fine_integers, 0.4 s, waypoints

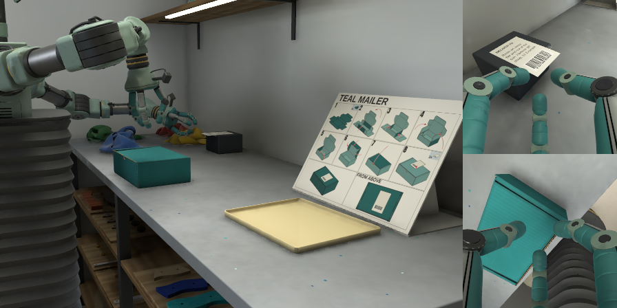R 403 -267 188, 17 2 -98, -98 -10 -17, 36, tips 0 -26 147, 22 13 147, -22 13 146. L 705 268 105, 59 -76 -26, -60 -63 49, 28, tips 0 22 146, 19 -11 147, -19 -11 146. Base. Camera 83 -1566 330, 39 90 -18, 92 -40 0
40322,-26680,18839,-22281,20207,-1775,3568,0,-2634,14658,2233,1276,14675,-2218,1253,14621,70478,26846,10488,19690,-3859,11564,2823,0,2244,14649,1915,-1082,14672,-1891,-1107,14625,0,0,0

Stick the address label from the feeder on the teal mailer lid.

40260,-26732,18851,-22287,20208,-1780,3555,0,-2652,14644,2203,1249,14639,-2254,1262,14633,73853,22497,8131,19714,-3841,11594,2848,0,2266,14625,1914,-1102,14596,-1916,-1131,14636,16,17,2
